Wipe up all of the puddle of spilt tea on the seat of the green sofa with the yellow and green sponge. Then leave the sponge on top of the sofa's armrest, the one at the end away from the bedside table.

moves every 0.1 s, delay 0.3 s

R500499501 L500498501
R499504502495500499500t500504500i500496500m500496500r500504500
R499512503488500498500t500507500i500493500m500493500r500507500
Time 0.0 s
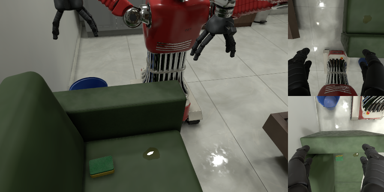C542 R435583431500600500599500516126t518426647i518574647m482574647r482426647e415541509 L566600423500600500401500484126t518574647i518426647m482426647r482574647e638556460

R499518503483500497500t500510500i500490500m500490500r500510500
R500519503482500497500t500510500i500490500m500490500r500510500
R500522502482500497500t500509500i500490500m500490500r500510500
R499523502482500497500t500507500i500489500m500489500r500511500
R501527501482499498500t500505500i500496500m500496500r500504500
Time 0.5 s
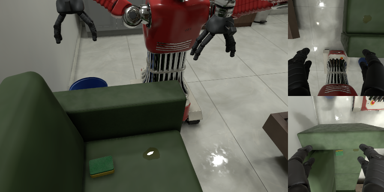C542 R435589431503598482599500516114t518435647i518565647m482565647r482435647e410549516 L567600423500600500401500484126t518574647i518426647m482426647r482574647e638556460

R503530499484497499500t500505500i500496500m500496500r500504500
R507532495488493503500t500499500i500496500m500496500r500504500
R511531489493489508500t500508501i500479500m500479500r500521500
R517528483497487511500t500498500i500499500m500499500r500501500e492506474
R521523477500487512500t500502499i500503499m500503499r500497499
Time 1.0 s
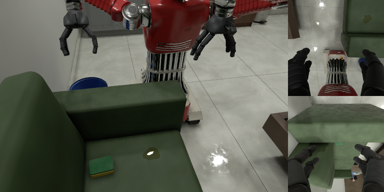C542 R436604430507588453598502520093t518445647i518555647m482555647r482445647e404565533 L567600423500600500401500484126t518574647i518426647m482426647r482574647e638556460

R523516474502487513500t500500499i500509499m500509499r500491499
R525511472503487513500
R521507477503489510500t500501500
R514504485502493506500
R509500491501495504500e498533467
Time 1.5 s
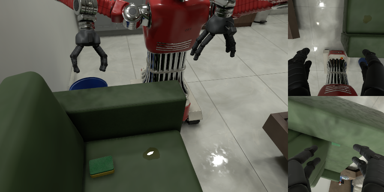C542 R446617418500588452588523542088t518447647i518551647m482551647r482449647e400569518 L567600423500600500401500484126t518574647i518426647m482426647r482574647e638556460

R509500492500495504500e500553460
R507502492501496504500e505568455
R505502493501498503500e511559459
R505502493501498503500e514545465
R511503487502494506500e520536459 L500499501
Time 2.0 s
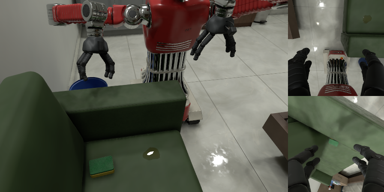C542 R453619411497589455579530554088t518448647i518552646m482552646r482448646e398589493 L566600423500600500401500484126t518574647i518426647m482426647r482574647e638556460

R519505480504490509500e525524453
R523506475505488511500e528512453
R525507474506487511500e528503457
R524508474506487511500e526497463
R524508473507486511500e524492467
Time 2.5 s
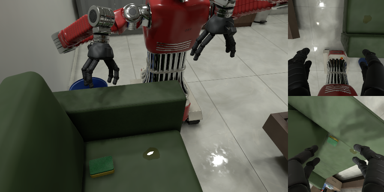C542 R459622403492591459569535564088t518448647i518552646m482552646r482448646e406612471 L567600423500600500401500484126t518574647i518426647m482426647r482574647e638556460

R523508474507486510500e524489470
R523509475507486509500e524490473
R523510475507486509500e526490474
R523510475508486509500e525486476
R522511476508486508500e525482478
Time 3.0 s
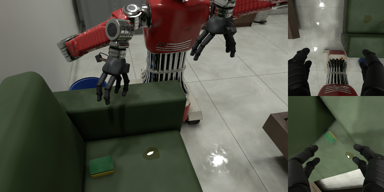C542 R471627389483593469543536583088t518448647i518552646m482552646r482448646e420610451 L567600423500600500401500484126t518574647i518426647m482426647r482574647e638556460

R521512476508486508500e525481480
R520512477508486508500e527481481
R521512477509486507500e529481482
R521514478509486506500e531482483
R520515479509486506500e533485484
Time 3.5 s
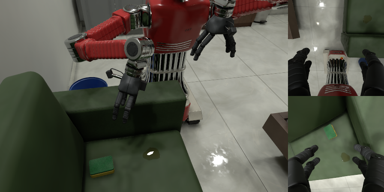C542 R483634376474594478514526596088t518448647i518552646m482552646r482448646e434602438 L567600423500600500401500484126t518574647i518426647m482426647r482574647e638556460

R518516479509486506500e533494486
R515518479509485505500
R507522480508487504500
R495526483505491503500
R481529487
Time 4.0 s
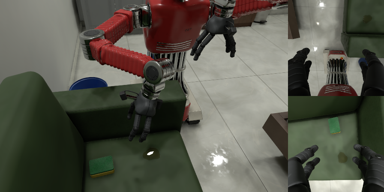C542 R493643364467594488487507599088t518448647i518552646m482552646r482448646e451594428 L567600423500600500401500484126t518574647i518426647m482426647r482574647e638556460

R466530493500498500500
R458526499
R457523502
R463517503
R472512503
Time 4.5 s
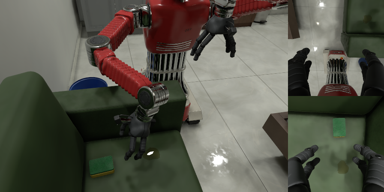C542 R484658357465593491475500597088t518448647i518552646m482552646r482448646e456599427 L567600423500600500401500484126t518574647i518426647m482426647r482574647e638556460

R483506502
R494502501
hold
hold
hold
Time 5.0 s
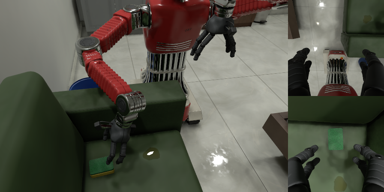C542 R469666358466593491475500597088t518448647i518552646m482552646r482448646e444603432 L567600423500600500401500484126t518574647i518426647m482426647r482574647e638556460

hold
hold
R500497501
R500496501
hold
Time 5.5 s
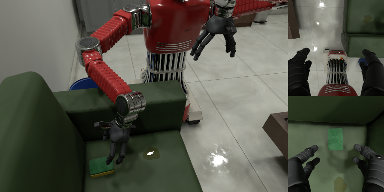C542 R469666358466593491475500597088t518448647i518552646m482552646r482448646e444604432 L567600423500600500401500484126t518574647i518426647m482426647r482574647e638556460

hold
hold
R493509499
R486520497
R481530496
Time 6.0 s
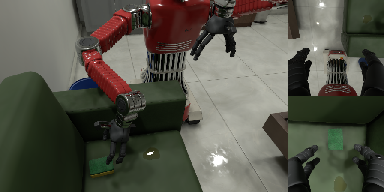C542 R469665358466593491475500597088t518448647i518552646m482552646r482448646e444603432 L567600423500600500401500484126t518574647i518426647m482426647r482574647e638556460

R481532496500499500500
R483531497
R487527497
R491521498
R493516499
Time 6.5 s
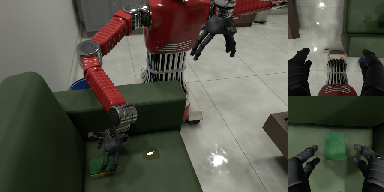C542 R461679356466594491474499597088t518448647i518552646m482552646r482448646e443608433 L567600423500600500401500484126t518574647i518426647m482426647r482574647e638556460

R496508499
R499502500
hold
hold
Rt500504500i500496500m500496500r500504500
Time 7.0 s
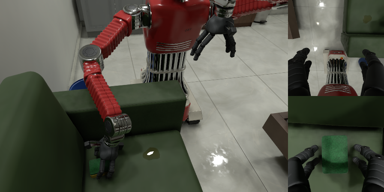C542 R457689355466594491474500597088t518448647i518552646m482552646r482448646e444613433 L567600423500600500401500484126t518574647i518426647m482426647r482574647e638556460

Rt500508500i500493500m500493500r500507500
Rt500510500i500490500m500490500r500510500
Rt500509500i500488500m500488500r500512500
Rt500506500i500488500m500488500r500512500
Rt500504500i500488500m500488500r500512500
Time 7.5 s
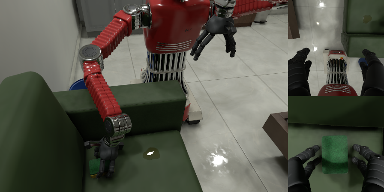C542 R457689355466593491474500597078t518453647i518548646m482548646r482452646e444613433 L567600423500600500401500484126t518574647i518426647m482426647r482574647e638556460

Rt500505500i500495500m500495500r500505500
Ri500495500m500495500r500505500
Rt500505500i500495500m500495500r500505500
Rt500505500
Rt500505500m500495500r500505500
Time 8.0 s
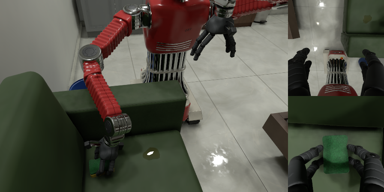C542 R457688355466593491474500597057t518462647i518535647m482536647r482463647e444613433 L567600423500600500401500484126t518574647i518426647m482426647r482574647e638556460

Rt500501500i500498500m500498500r500502500
Rt500505499i500492499m500492499r500508499
Rt500509498i500487497m500486497r500514497
Rt500511497i500484496m500484496r500517496
Rt500510498i500486497m500484497r500516497
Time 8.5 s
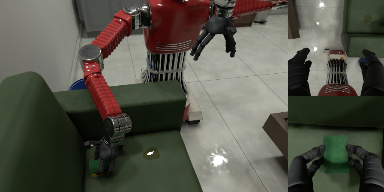C542 R457688355466593491474500597052t518465647i518533647m482535647r482464647e444613433 L567600423500600500401500484126t518574647i518426647m482426647r482574647e638556460

R500492500
R501480500t500505500i500494499m500491499r500509499
R511473500500501500500t500503500i500496500m500494499r500506499
R526473501500503500500t500502500i500498500m500496499r500505499
R541480500500505500500t500502500i500498500m500496499r500504499
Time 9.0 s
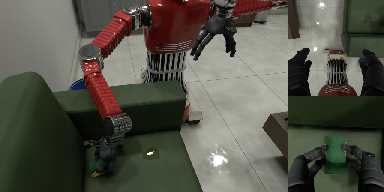C542 R457687355466593491474500597033t518473645i518523645m482526646r482472646e444613433 L567600423500600500401500484126t518574647i518426647m482426647r482574647e638556460

R549490500500506500500t500501500i500499500m500497500r500504500
R553496500500506500500r500503500
R552498500500506500500i500499500m500497500
R554498499500507500500t500502500
R555498499500507500500r500504499
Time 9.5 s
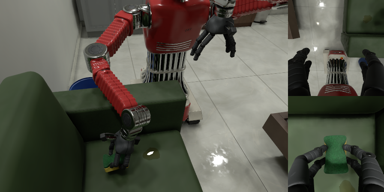C542 R476677355465593493481500598038t518472647i518526646m482529647r482470647e452609429 L567600423500600500401500484126t518574647i518426647m482426647r482574647e638556460

R550502500500506500500t500502500
R544507500499505500500m500496499
R532514500t500502499
R517519500i500497499
R506520501500500500500
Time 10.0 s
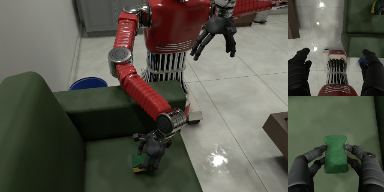C542 R503678354465594498493500600041t518470647i518528647m482531647r482468647e476611423 L567600423500600500401500484126t518574647i518426647m482426647r482574647e638556460

R502519501
R500512500
R499505501
Ri500497500
hold
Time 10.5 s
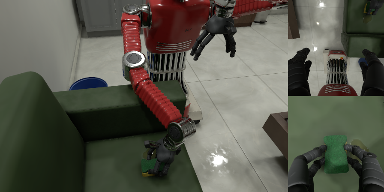C542 R510688354464593498495500600042t518470647i518528647m482532647r482468647e490616424 L567600423500600500401500484126t518574647i518426647m482426647r482574647e638556460

hold
R499500512
R498500524
R497500535t500503500e457500501
R497500541
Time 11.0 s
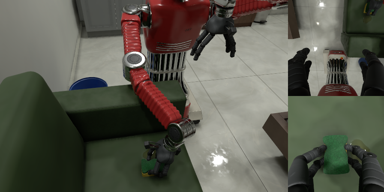C542 R510689354464593498495500600044t518470647i518529647m482531647r482468647e490617424 L567600423500600500401500484126t518574647i518426647m482426647r482574647e638556460

R496500545
R496500546
R497500542
R497500536
R498500515
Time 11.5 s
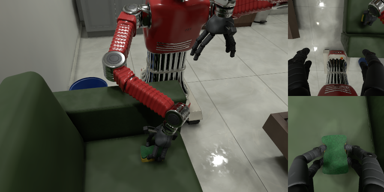C542 R509689373464593497494501600044t518469647i518529647m482531647r482467647e469617426 L567600423500600500401500484126t518574647i518426647m482426647r482574647e638556460

R500500489
R502500470
R502499461
R501499463
R501499469499500500500
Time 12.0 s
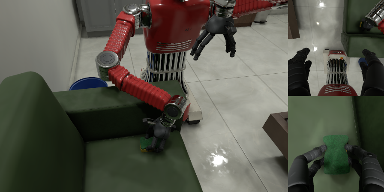C542 R509689380464593498495500600044t518470647i518530647m482532647r482469647e462618427 L567600423500600500401500484126t518574647i518426647m482426647r482574647e638556460

R501499479
R500499490
hold
hold
R499497500
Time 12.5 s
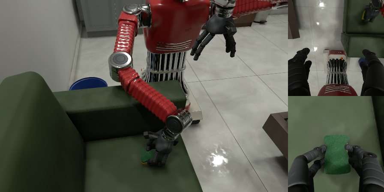C542 R510689365464593499495499600044t518470647i518530647m482533647r482469647e476617425 L567600423500600500401500484126t518574647i518426647m482426647r482574647e638556460

R498486501
R496473503
R495457505
R493448507
R493444507
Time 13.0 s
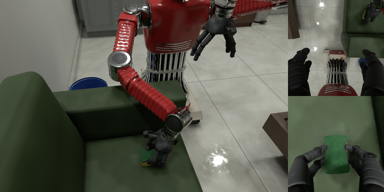C542 R509686365464593498495500600044t518470647i518530647m482532647r482469647e475616425 L567600423500600500401500484126t518574647i518426647m482426647r482574647e638556460

R493444507e487471499
R493443507e489462500
R493443509e488454503
R491446515e486451506
R488449522e482451510
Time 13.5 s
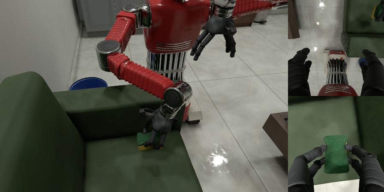C542 R506659368465593498495501600043t518470647i518529647m482532647r482468647e466603424 L567600423500600500401500484126t518574647i518426647m482426647r482574647e638556460

R486458532e477453515
R484467541e472458519
R482480547e468467522 Le500500500
R481489551e466478523
R481495553e467487522
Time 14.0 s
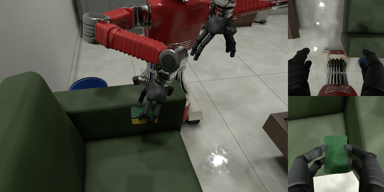C542 R500633380464593497495501600043t518470647i518529647m482532647r482468647e456578429 L567600423500600500401500484126t518574647i518426647m482426647r482574647e638556460

R481499554
R483503551
R485507545
R489515534
R493521520
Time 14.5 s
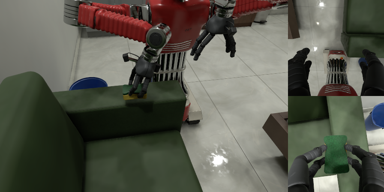C542 R490630407464593497495501600043t518470647i518529647m482532647r482468647e438567441 L567600423500600500401500484126t518574647i518426647m482426647r482574647e638556460

R497523509
R499518504e500505498
R500509501
R500502501
hold
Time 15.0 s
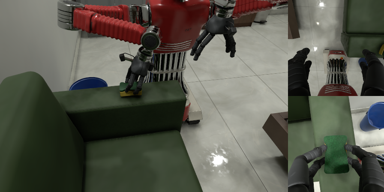C542 R486640419464593498495500600043t518470647i518529647m482532647r482468647e430572446 L567600423500600500401500484126t518574647i518426647m482426647r482574647e638556460

hold
hold
Rt500498500i500501500m500499500r500499500
Rt500489500i500510500m500508500r500491500
Rt500484500i500516500m500514500r500486500
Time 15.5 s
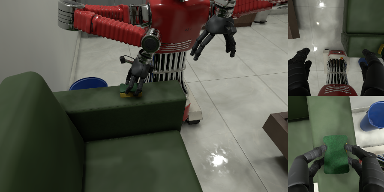C542 R486641419464593498495500600043t518470647i518529647m482532647r482468647e430572445 L567600423500600500401500484126t518574647i518426647m482426647r482574647e638556460

Rt500486499i500516499m500513499r500487499
Rm500510499
Rt500497499i500505499m500504499r500496499
R500498500i500501500m500501500r500499500
R500496500t500501500r500501500
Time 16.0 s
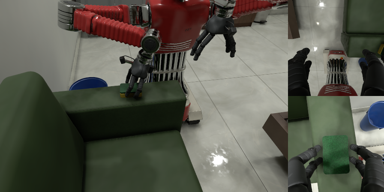C542 R486641419464593498495500600075t518454647i518545647m482545647r482455647e430572445 L567600423500600500401500484126t518574647i518426647m482426647r482574647e638556460

R500488500
R500477501
R500465501
R500457500
R500455500
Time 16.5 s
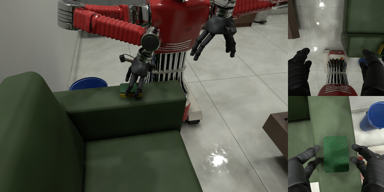C542 R486638419464593498495500600078t518453646i518547647m482547647r482453646e430571446 L567600423500600500401500484126t518574647i518426647m482426647r482574647e638556460

R500459501e502482507
R500468501
R500478501
R500489501
hold
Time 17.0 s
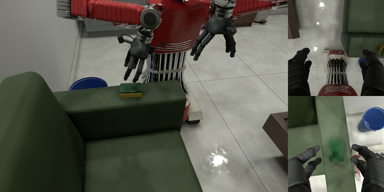C542 R486617419465594498495500600078t518453646i518547647m482547647r482453646e430564449 L567600423500600500401500484126t518574647i518426647m482426647r482574647e638556460

hold
hold
hold
hold
hold
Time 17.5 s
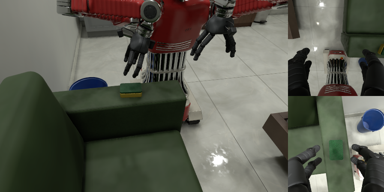C542 R486614419464593498495500600078t518453646i518547647m482547647r482453646e430561450 L567600423500600500401500484126t518574647i518426647m482426647r482574647e638556460

hold
hold
hold
hold
hold
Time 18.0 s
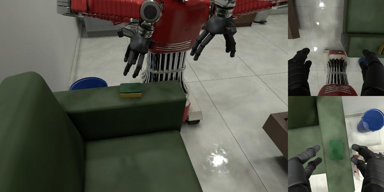C542 R486614419464593498495500600078t518453646i518547647m482547647r482453646e430561450 L567600423500600500401500484126t518574647i518426647m482426647r482574647e638556460

hold
hold
hold
hold
hold
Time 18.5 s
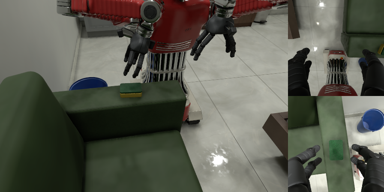C542 R486614419464593498495500600078t518453646i518547647m482547647r482453646e430561450 L567600423500600500401500484126t518574647i518426647m482426647r482574647e638556460

hold
hold
hold
hold
hold
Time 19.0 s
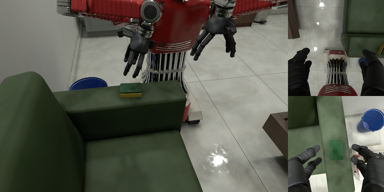C542 R486614419464593498495500600078t518453646i518547647m482547647r482453646e430561450 L567600423500600500401500484126t518574647i518426647m482426647r482574647e638556460

done
